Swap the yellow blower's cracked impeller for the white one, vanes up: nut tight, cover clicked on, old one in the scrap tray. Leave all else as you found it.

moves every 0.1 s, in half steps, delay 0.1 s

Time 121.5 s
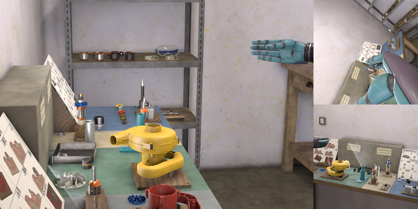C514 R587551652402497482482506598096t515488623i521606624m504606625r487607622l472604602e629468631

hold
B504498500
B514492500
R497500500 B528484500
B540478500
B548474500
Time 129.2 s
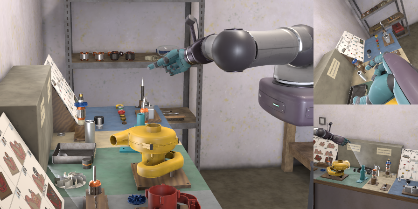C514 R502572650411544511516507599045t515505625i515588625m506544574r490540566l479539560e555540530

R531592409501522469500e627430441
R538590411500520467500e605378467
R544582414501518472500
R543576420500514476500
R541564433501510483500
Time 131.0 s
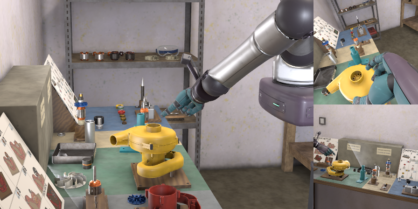C514 R514598625428564525532500595045t515505625i515588625m506544574r490540566l479539560e581519521

hold
R492508515500496500500t500501500i500499500
R484518530500490500500
R474532551500482500500
R467540562500474500500
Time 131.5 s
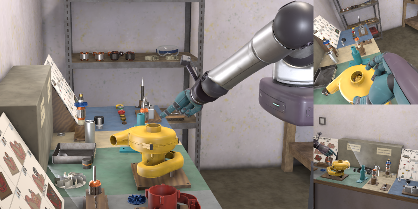C514 R512600628426564522528500596044t515506624i515587625m506544574r490540566l479539560e578531519

R466542564500472500500
R469540561499474499500e466692531
R475534550499482499500e460622536
R480530537e459560529
R485530525e467524520
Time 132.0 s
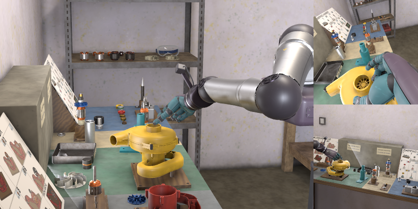C514 R505608639424565510513500599044t515506624i515587625m506544574r490540566l479539560e571565524

R488530516e475512514
R491530511e483508511
R493530507e488508508
R497522506e491506508
Re496504504
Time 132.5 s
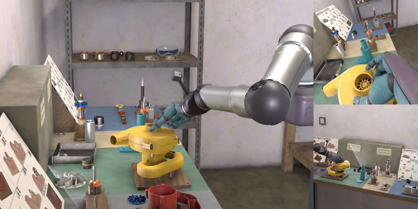C514 R503614641424565510513500599044t515506624i515587625m506544574r490540566l479539560e567567526

hold
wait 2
Rt500505500i500495500l500500499
Rt501523498i501477498m500500498r500500498l500500498
Rt500508500i500492500m500500499r500500499l500500499
Rt500496500i500505500m500500501r500500501
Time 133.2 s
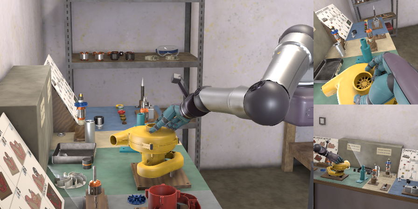C514 R503615641424565510513500599028t516517624i515577625m506544573r490540565l479539559e567568526

Rt499492500i499508500m500500501r500500501l500500501
hold
Rt500498500i500501500
hold
Rt500513500i500488500
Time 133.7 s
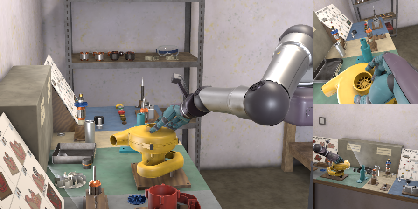C514 R503615641424565510513500599039t515509624i515584625m506544574r490540566l478539560e567568526

Ri500488500
Rt500511500i500488500
Rt501504499i501493499
Rt502521495i503477494m500500497r500500498l501500498
Rt503536488i505463487r500500497
R501498501t504541486i506459484m500500497l501501497
R503494503t504542484i507458483m500500497r500500497
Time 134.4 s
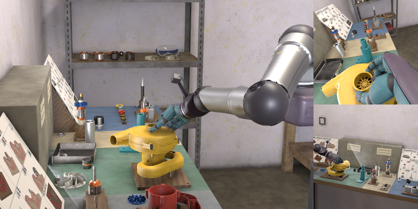C514 R503615641424565510513500599026t515518624i514575625m507544571r490540564l479539557e567568526

R503490503m500500497r500500497l501500498
R503486503t504541485i507458483m500500497r500500497l500500498
R503480503500500503500i505457483m500500497r500500497l500500498e504500499
R503476503e509504498
R506468500m500500497r500501497l500501498e511504498
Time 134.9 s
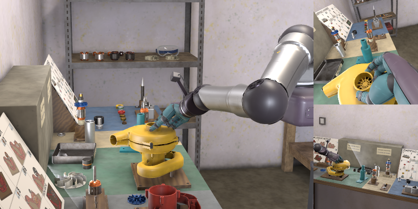C514 R503612641424564510513500599026t514519624i515576625m507544566r491540559l479540554e567567526

R501464501e506498497
R500450503m500500497l500501498e499486499
R500438506m500501498r499501499
R498426513500502500500
R492412527500506500500
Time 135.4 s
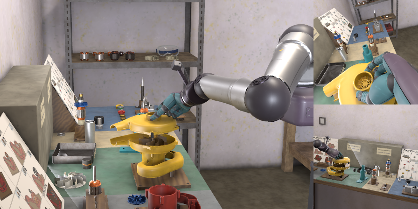C514 R503602641424564510513500599026t514519624i515576625m507545563r490541557l479541552e566562525

R481406547500512500500t506541485r500501499l500501499
R467406571500518500500
R458418590500524500500
R451430604501528501500e403358580
R448444612501530501500e409350599
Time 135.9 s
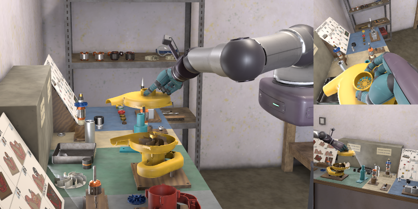C514 R496585655426565519525500597026t515519624i515576625m507545563r490542556l478542551e549538534

R445456618501532501500e418340621
R448466612500530500500
R453476600501524501500
R456480586500520503500e486318683
R458486579500518503500e498350688
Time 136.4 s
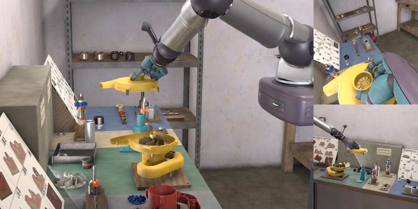C514 R486579677432565533543500590026t515519624i515576625m507545563r490542556l478542551e537504563

R455488590500522503500e499388693
R450492602501526501500e487444676
R445502615500530500500e474492659
R442512618500530500500
R445528618500532500500
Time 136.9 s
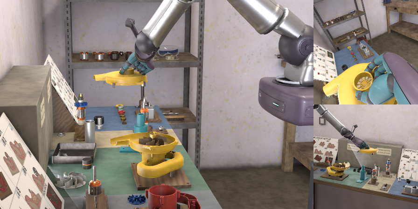C514 R475579698438564545559500581026t515519624i515576625m507545563r490542556l478542551e534491598

R447540614500530500500
R448558607500530500500
R453576597499530501500
R461596579499530501500
R470610559500530503500e461650576
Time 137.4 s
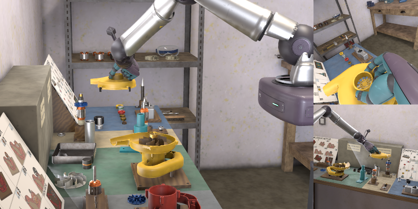C514 R465591721450565557575500566026t515519624i515576625m507545563r490542556l478542551e525511621

R480622540501528501500e470658559
R486628523501526501500e483660550
R494624511500520500500
R498612504500516500500
R500590500
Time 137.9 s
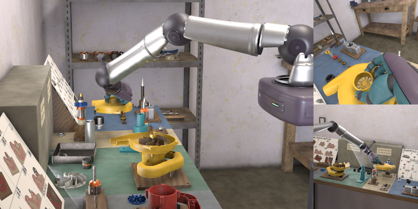C514 R462617727461565565586500552026t515519624i515576625m507545563r490542556l478542551e522542632

R503568497501504501500
R503540497
hold
hold
hold
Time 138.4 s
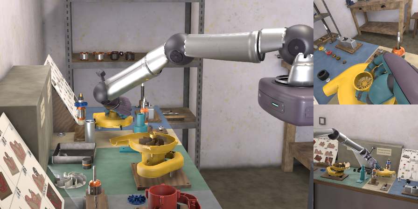C514 R462626727462564566587500550026t515519624i515576625m507545563r490542556l478542551e523552635

hold
hold
hold
R502496496
R503494494
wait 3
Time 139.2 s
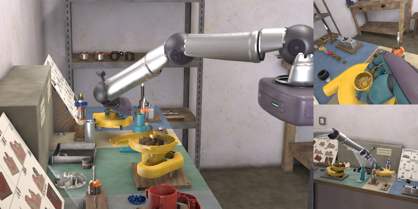C514 R462626726461564566587500550026t515519624i515576625m507545563r490542556l478542551e523551634

hold
R501500499
R501512499e500522497
R503530497e499540499
R503546497e500554500
R503550497e501556501
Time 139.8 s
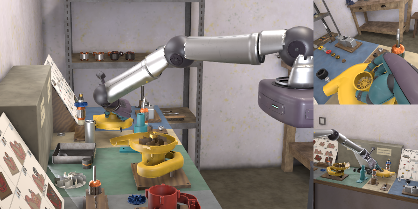C514 R462630726462564566587500550026t515519624i515576625m507545563r490542556l478542551e523556634

R501542499e501548501
Re497530500
hold
hold
hold
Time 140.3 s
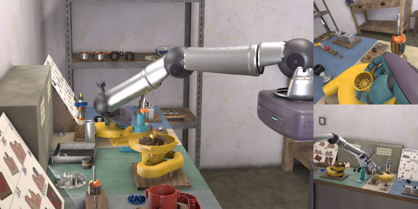C514 R462635726461564566587500550026t515519624i515576625m507545563r490542556l478542551e523561634

hold
R504500499
hold
R504502499
R504510499501500501500
R504516499503500503500
R504522499
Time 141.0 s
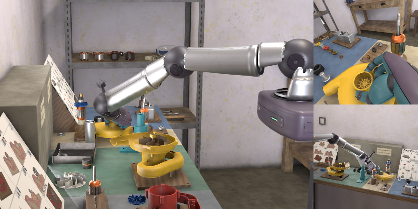C514 R462637726461564567587500550026t515519624i515576625m507545563r490542556l478542551e523563634

R503520497503500503500
R503522497
R503516497
hold
hold
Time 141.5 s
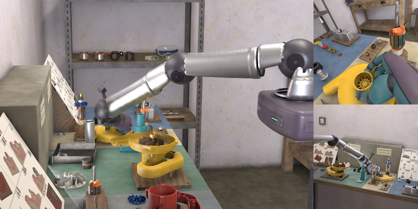C514 R462641726461562567587501550026t515519624i515576625m507545563r490542556l478542551e524567634

hold
Rt504532490i504467489r500501500
Rt501511498i501488498r500501500
Rt500499500i500501500r500499500
Rt500497500i500503500r500499500
Rt500496500i500505500
R503500500t499487499i500512500m500499505r500499504l500498504
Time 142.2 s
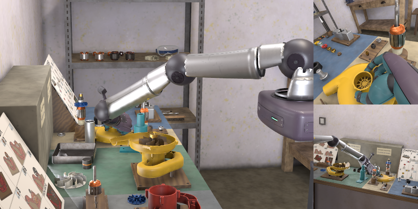C514 R463641726461562567587501550031t516516624i516579625m507545563r490542556l478542551e524567634

Rt499490500m500499506
Rt500495500i500503500m500500506r500499507l501498508
R503496500t500501500m500500506l500499506
R503482500m500499505r500500504l500500506
R503464500l500500505
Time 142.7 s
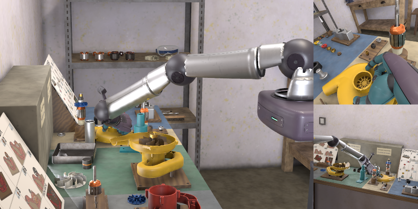C514 R463641726461563567587501550043t515507624i515586626m507544571r490540564l479539559e524567635

R500440497499502501500m500500502r500500502
R503422492496506498500l500500499
R510404478490520495500l500500498
R517396460485532492500
R526400433475546490500l500500499
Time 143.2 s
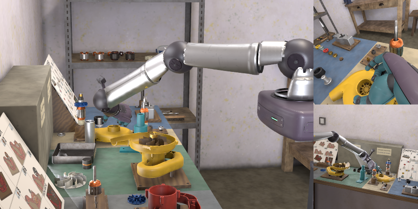C514 R463628725465565568589501545042t515508624i515586626m507544574r490540566l479539561e522553633

R535410411469556490500
R543426396465564491500
R549438388462566494500e506510522
R555450385461568495500e509504522
R559458384459568499500e509484522
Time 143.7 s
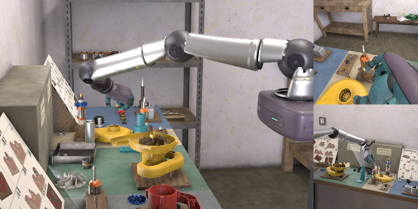C514 R471613706495580559600502506042t515508624i515586626m507544574r490540566l478539560e523549636

R561464383462568502500e517452525
R562472381463568507500e526426541
R562474381463566510500e546404556
R564478380464566514500e564398574
R562484378464566517500e584406586
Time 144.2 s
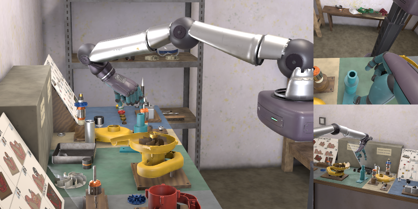C514 R483607682513593534592502460042t515508624i515586626m507544574r490540566l478539560e530533644

R564488377467568520500e601418600
R562494376469568523500e618436609
R564500377471566524500e631458614
R561512380475558523500e631486608
R558522388479550522500e617510596
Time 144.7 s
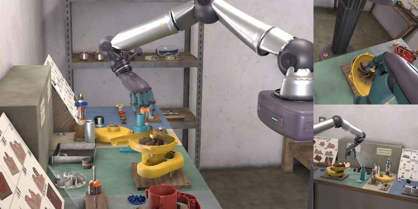C514 R495607657508599509565501424042t515508624i515586626m507544574r490540566l478539560e553520665

R545536410485534516500e588534576
R531546436491522511500e557548556
R517548465e532558541
R509546483e517560531
R505540493e508550520
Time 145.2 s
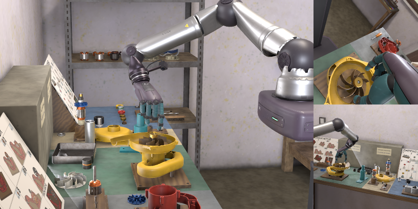C514 R502615642500600501549500413042t515508624i515586626m507544574r490540566l478539560e565529676

R503536497
R503526497
hold
hold
hold
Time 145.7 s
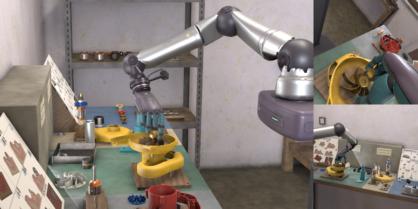C514 R502621641500600500548500412042t515508624i515586626m507544574r490540566l478539560e564534677

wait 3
Rt500506500i500495500
Rt500512500i500489500
Rt500512500i500489500
Rt500510500i500488500
Rt500508500i500488500
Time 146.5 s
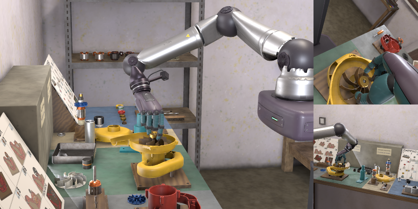C514 R502621641500600500548500412025t515519624i515575626m507544574r490540566l478539560e565534677

Rt500508500i500487500
Rt500509500i500494499
Rt500509500i500496499
Rt500503499i501491498m500500499r500500499l501500499
Rt501511496i503481494m500500497r500500497l501500497
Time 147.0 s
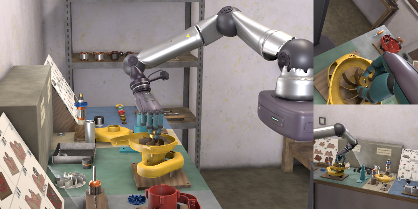C514 R502621641500600500548500412011t515528625i515566626m507544574r490540566l479539560e565534677

Rt502520492i505473489
Rt502522492m500500497r500500497l501500497
R501498501t503523492i501474490m500500497r500500497l501500497
Rt507523492m500500497
R501494499500496500500t510519494i495479491m500500497r500500497l500500498
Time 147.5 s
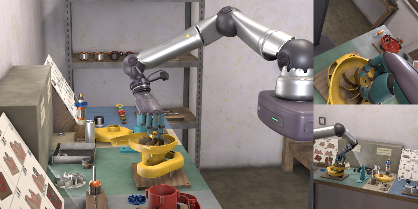C514 R503621641500600500548500412009t513529623i517563626m507544569r491540561l480539555e565534677

R497496497500478500500t508521493i503475490m500500497l500500498
R497496497500454500500t505523492m500500497r499500497l500500498
R499496499501422501500t502523492i503474489m500500497r499501498l500501498
R501496499501400501500t501519494i498477491m500500497
R501496499501378501500t502516495i498479492m500501498r500501499l500501499
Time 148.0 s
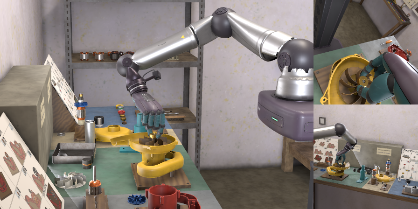C514 R502621641500600500576500435009t518529624i517563626m507544564r490541558l479540552e557535673

R500496497500366500500t502519494i503478492m500501498r500501499l500501499
R500496497500358500500t501521492i505475490r500501499
R500496497501356499500t499522492i504474489r500501499l500501499e462474459
R503496500501354499500i498473488r500501499
R503496500501356499500t506519494i492477490r500501499
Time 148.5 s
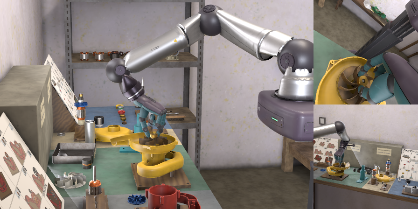C514 R502621641500600499596501526008t513529623i525561626m507545562r490542556l478542551e547531665

R504496499500354500500t509521493i495475489e506454486
R503496497500354500500t508524492
R503496497501354501500t505524492i500475489e535448506
R501496499501354501500
R501496499501356501500e564446523
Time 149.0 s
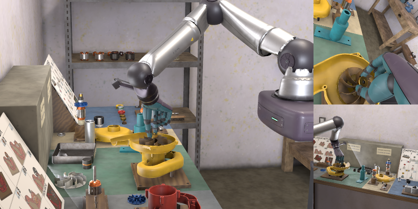C514 R502621642500600499528500596010t520528624i518562626m507545562r490543556l478542551e552521664

R503496497500356500500
R503496497500356500500e594454538
R503496497500354500500t500523492
R503496497500354500500e618464541
R503496497501356501500
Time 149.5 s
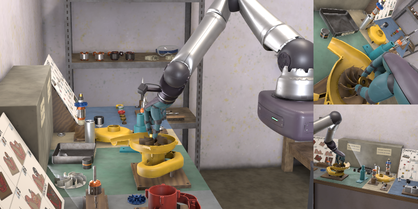C514 R502621642501600500432501574010t521528624i518562626m507545562r490543556l478542551e570511670

R504496499500358503500
R504498499499360501500e570448491
R504498499499364501500
R503496500499368501500
R500496500497368503500t499522492
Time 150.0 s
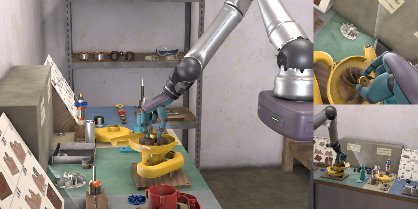C514 R502621641501600501401501484009t520529624i518562626m507545562r490543556l478542551e580500667

R500494500497366500500
R501494501497360500500e418504461
R501496501499358499500
R501496501500356497500
R501496501500356497500
